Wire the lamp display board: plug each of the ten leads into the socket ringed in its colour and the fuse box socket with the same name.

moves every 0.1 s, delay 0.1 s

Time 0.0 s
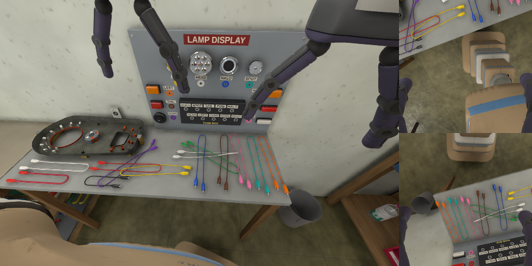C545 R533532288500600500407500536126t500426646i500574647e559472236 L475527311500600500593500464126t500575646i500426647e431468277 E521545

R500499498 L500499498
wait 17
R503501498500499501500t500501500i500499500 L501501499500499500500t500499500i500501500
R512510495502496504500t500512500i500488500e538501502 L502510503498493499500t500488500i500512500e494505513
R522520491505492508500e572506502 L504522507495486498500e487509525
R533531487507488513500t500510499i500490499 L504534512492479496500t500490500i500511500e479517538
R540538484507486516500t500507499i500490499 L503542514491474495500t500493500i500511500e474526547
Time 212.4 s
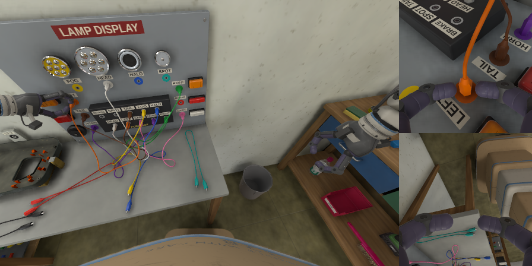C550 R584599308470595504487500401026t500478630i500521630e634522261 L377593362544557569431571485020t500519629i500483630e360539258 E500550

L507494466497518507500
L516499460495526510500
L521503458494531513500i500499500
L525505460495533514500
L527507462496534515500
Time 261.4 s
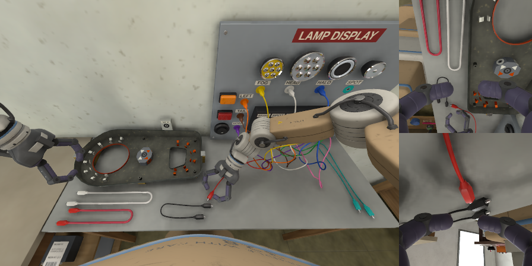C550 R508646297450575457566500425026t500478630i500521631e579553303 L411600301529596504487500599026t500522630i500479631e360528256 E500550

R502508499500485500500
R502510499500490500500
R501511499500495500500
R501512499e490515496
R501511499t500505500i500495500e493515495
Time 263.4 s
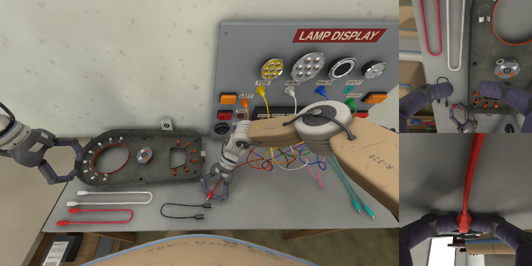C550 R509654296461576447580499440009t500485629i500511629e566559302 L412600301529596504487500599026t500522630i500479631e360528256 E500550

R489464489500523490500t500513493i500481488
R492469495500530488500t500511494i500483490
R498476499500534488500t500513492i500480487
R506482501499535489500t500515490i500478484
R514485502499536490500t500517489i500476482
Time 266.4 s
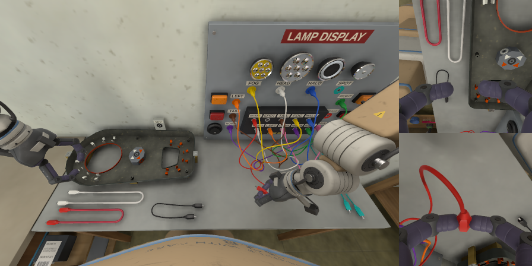C550 R549625292481596520427500431009t500485629i500511630e595515298 L413600302529596504487500599026t500522630i500479631e362528257 E500550

B500435501
B500434502
B500437502
B499444501
B499451501
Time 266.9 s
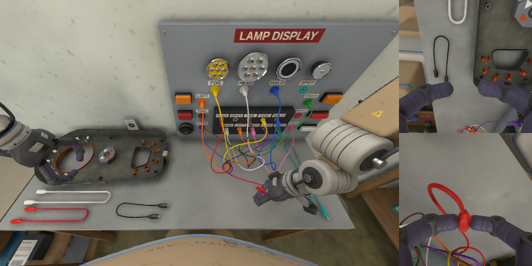C550 R547625292481596520427500431009t500485629i500511630e591514298 L411600301529596504487500599026t500522630i500479631e359529256 E500550

B500463501
B500476500
hold
hold
hold
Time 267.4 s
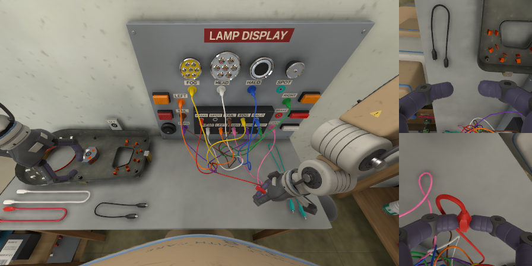C550 R547625292481596520427500431009t500485629i500511630e589514298 L410600301528596504487500599026t500522630i500479631e358529256 E500550

hold
hold
R505499500
R513497503499501503500e538506486
R522495508497502507500e570512468
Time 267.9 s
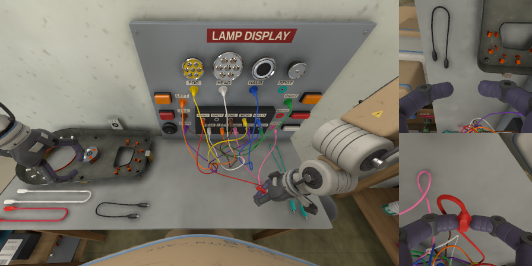C550 R548625292481596520427500432009t500485629i500511630e592514298 L411600301529596504487500599026t500522630i500479631e360528256 E500550

R529493514494505514500t500509495i500486492e592520444
R531492520492507520500e584528431
R530491524491510526500e568536427
R528491527490512529500e545538439
R527490530489515531500e527536455
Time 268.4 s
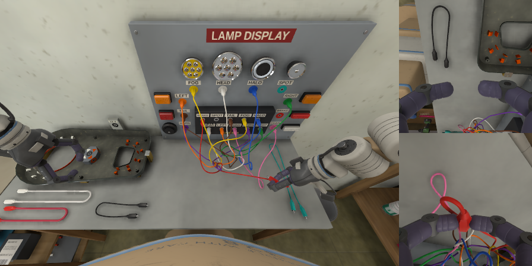C550 R560621301457590513425473440009t500485630i500511630e629526271 L411600301529596504487500599026t500522630i500479631e359529256 E500550

R526490531490516531500e514530473
R524491531491518530500t500511494i500483490e506525486
R524491533491519530500t500513493i500480488e501524495
R522492532492519528500t500515491i500478485
R521493533493520526500t500517489i500476483
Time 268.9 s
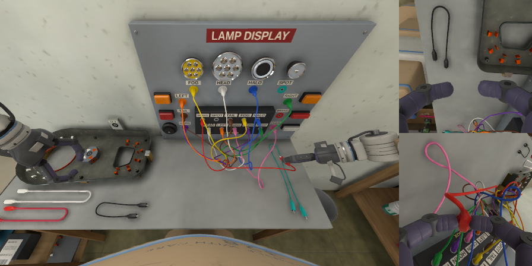C550 R572616317421559518439427469009t500485630i500511630e637540257 L411600302529596504487500599026t500522630i500479631e359529256 E500550

R518494531495519522500t500518488i500474480
R515495529496517519500t500519487i500472479
R512496528497515515500
R510497527498513512500
R507497528498511508500
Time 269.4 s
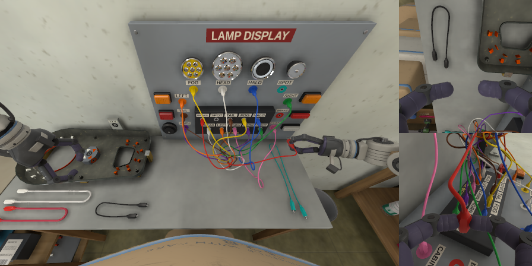C550 R582613334413530539464407492008t500486630i500511630e635552259 L411600302529596504487500599026t500522630i500479631e359529256 E500550

R504498530498510505500
R500498531499507502500t500517488i500475481
R496499530499505500500t500514491i500479486
R493499526t500510494i500484491
R492499521500502498500t500509495i500486492
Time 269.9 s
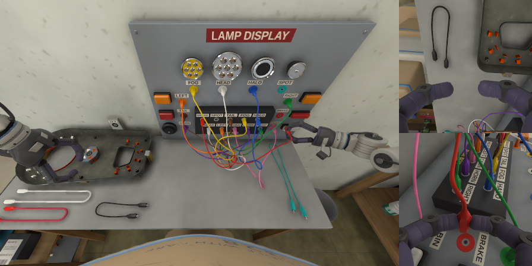C550 R584613350417525550471404499008t500486630i500511630e630559265 L411600302529596504487500599026t500522630i500479631e359529256 E500550

R494499512
hold
hold
R500498499
hold
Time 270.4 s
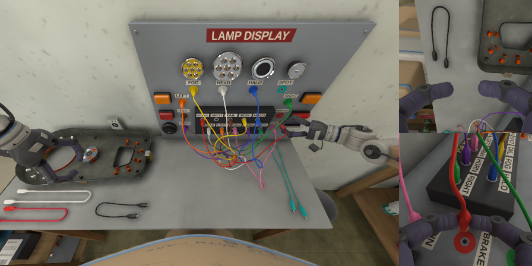C550 R582613356418526551470405500009t500485630i500511630e627560269 L411600301529596504487500599026t500522630i500479631e359529256 E500550

hold
hold
hold
hold
R502497504501505502500
R503496510502509504500
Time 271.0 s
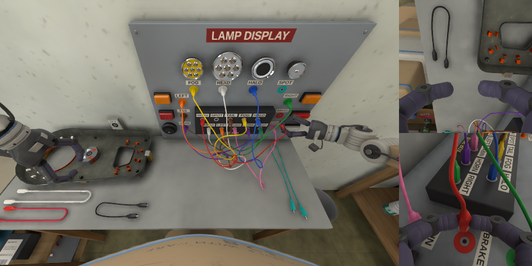C550 R582613356419526552470405500009t500485630i500511630e627560269 L411600301529596504487500599026t500522630i500479631e359529256 E500550

R502496511502508503500
R501497510501505502500
R501498508
R500498506
R500498503
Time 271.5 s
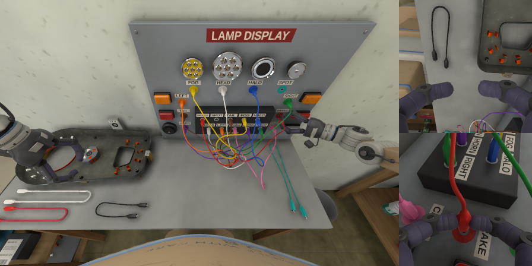C550 R583612362423522560474404501009t500485630i500511630e626563269 L411600301529596504487500599026t500522630i500479631e359529256 E500550

R500498501
R502498500
R502498500
R502498501
R501498503t500512492i500483490
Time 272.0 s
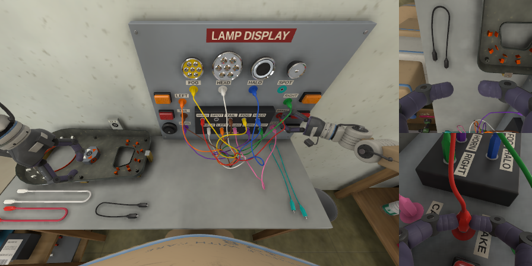C550 R583612363423521560474403501009t500485630i500511630e625563270 L411600301529596504487500599026t500522630i500479631e359529256 E500550

R501498505t500513491i500481488
R501497507t500515489i500478485
R501497509t500517488i500476483
R501496510t500518487i500474480
R501496510t500519486i500473479
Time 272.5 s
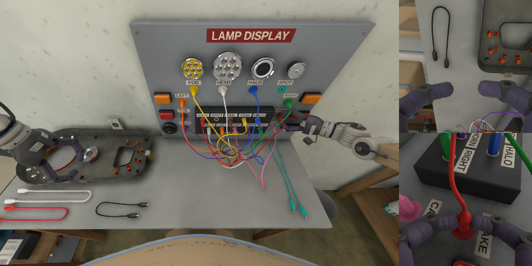C550 R583612365423522560474403501009t500486630i500511630e624564272 L411600302529596504487500599026t500522630i500479631e360528257 E500550

R501496510
R502496510
hold
hold
R501496505
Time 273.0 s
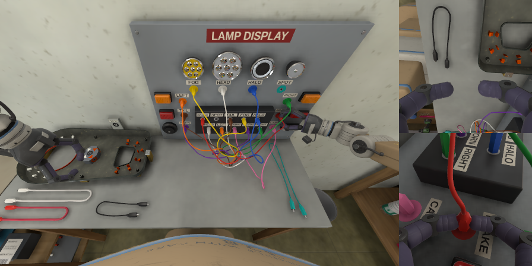C550 R583612367422522559474403502009t500486630i500511630e622565275 L411600302529596504487500599026t500522630i500479631e360528258 E500550

R500497501500500500500
R500498499
R499499497
hold
hold
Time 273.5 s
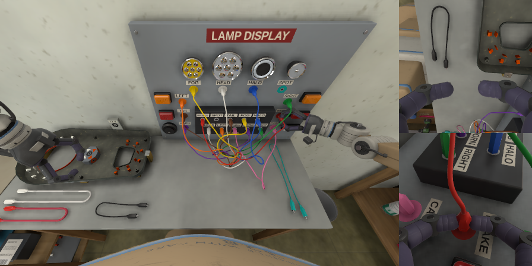C550 R583612365422522559474403502009t500486630i500511630e623564272 L411600302529596504487500599026t500522630i500479631e359528257 E500550

Rt500517489i500475482
Rt500514491i500479486
Rt500509495i500485492
Rt500503498i500494497
R500499500t500499500i500501500
Rt500497500i500503500
Rt500495500i500504500
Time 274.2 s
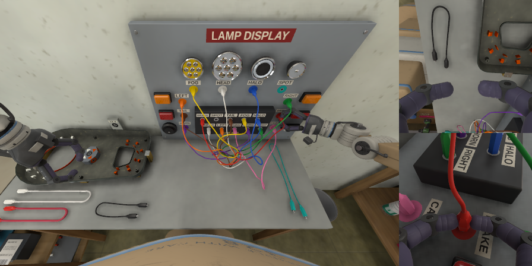C550 R583612365422522559474403502012t500484630i500512630e623564272 L411600301529596504487500599026t500522630i500479631e359529256 E500550

Rt500495500i500506500
R500498499t500498500i500507501
R504496495t500501500i500504500
R510495490i500501500
R512496484500500498500i500499500
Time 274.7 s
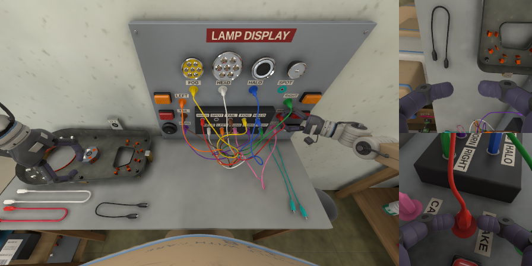C550 R584612364422522559474403502022t500480630i500519631e624564272 L411600301529596504487500599026t500522630i500479631e359529256 E500550

R511497480500500495500t500496500i500503500
R509499474501500490500
R505502468502499487500e519473480
R502504465503497485500
R500504466503496484500
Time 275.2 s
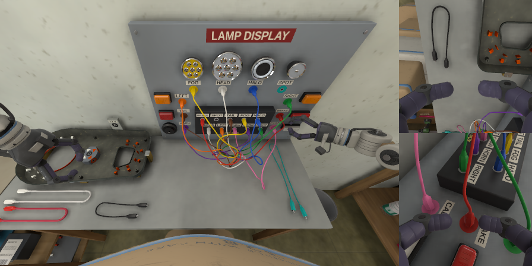C550 R588613352426532560460408500029t500477630i500522631e632555263 L411600301529596504487500599026t500522630i500479631e359529256 E500550

R498505467504493484500
R497506468504491484500
R497506469505489484500
R497506469506487485500
R496506468508484485500
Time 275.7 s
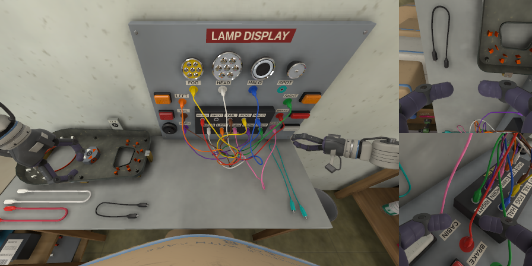C550 R588616336430548553437424486029t500477630i500522631e638546253 L411600302529596504487500599026t500522630i500479631e359529256 E500550

R496507467509481486500
R497507467510478486500
R497507468511475487500
R497508468512472488500
R497508469512469490500
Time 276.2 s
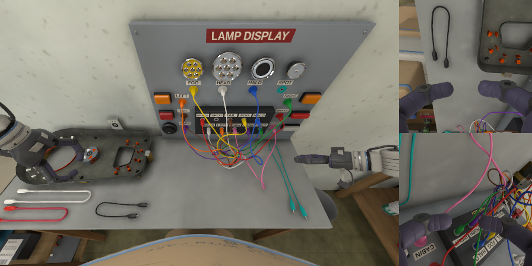C550 R586621319427558536432446450029t500477630i500522631e640543247 L411600302529596504487500599026t500522630i500479631e359529256 E500550

R497507470513467491500
R498506473513466493500
R499507474513464495500
R500506476512463497500
R500506478510463498500
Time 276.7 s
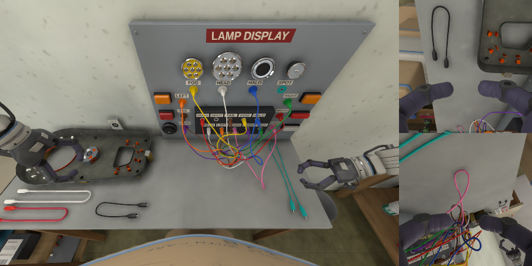C550 R585626304422563505470470409029t500477630i500522631e638543253 L411600302529596504487500599026t500522630i500479631e359529256 E500550

R500506480510463499500
R500505481509463499500
R500505482509462500500e476501543
R501505484508462501500e472506543
R501505484507461502500e468505543
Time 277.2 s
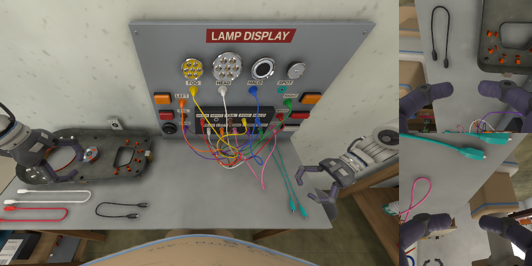C550 R586629293432566467533487406029t500477630i500522631e630542271 L411600302529596504487500599026t500522630i500479631e359529256 E500550

R502505486506462501500e465500540
R502505487505462501500e463499537
R503506488505460501500e462500535
R503506489505460502500e464498529
R504505490504462502500
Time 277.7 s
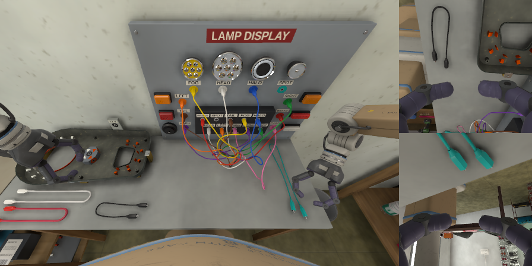C550 R588633286464569438584496447029t500477630i500522631e614543289 L411600301529596504487500599026t500522630i500479631e359528256 E500550

R504505490504461501500
R505506491504462501500
R505507492505461502500
R506509493504462502500e479502510
R506511495504463501500e480505508
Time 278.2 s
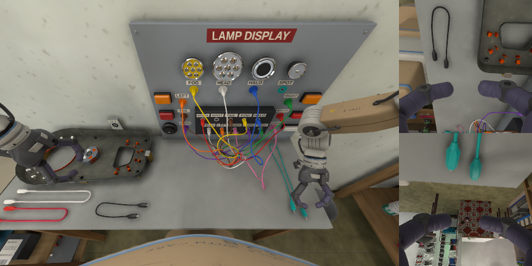C550 R592637282507574433599501512029t500477630i500522631e600540298 L411600301529596504487500599026t500522630i500479631e359529256 E500550

R505515496504470501500
R504516497503478501500
R503510498502488500500
R501503499501496500500
hold
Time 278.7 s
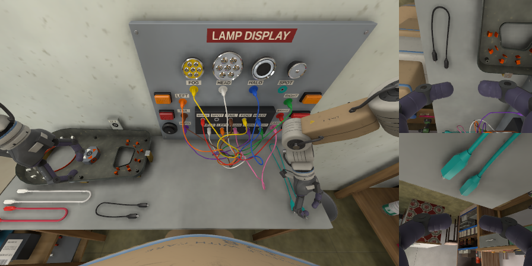C550 R594643281532577445586500551029t500477630i500522631e593543301 L411600301529596504487500599026t500522630i500479631e360529256 E500550

hold
hold
hold
R502499498
hold
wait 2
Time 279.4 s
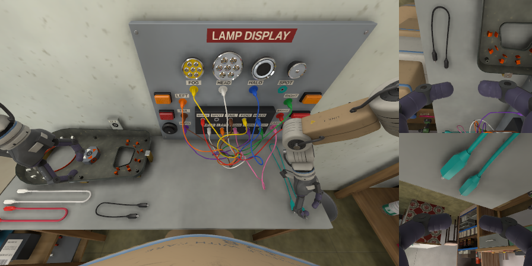C550 R594643281532577445586500550029t500477630i500522631e593543301 L411600301529596504487500599026t500522630i500479631e360529256 E500550

R502508499499502499500
R502518499498503499500
R502522499498503499500
R501520499e493523498
R500516500e496519497
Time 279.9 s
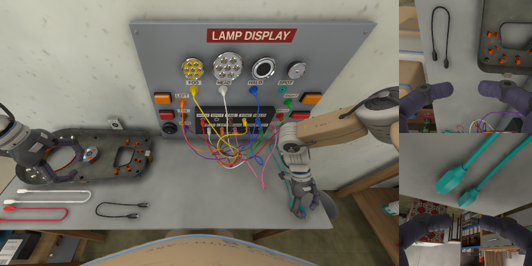C550 R595649281531575442588500547029t500477630i500522631e590549301 L411600301529596504487500599026t500522630i500479631e360529256 E500550

R500512500t500507500i500495500
R500507501
R500504500i500495500
R500502500t500502500i500495500
Ri500495500
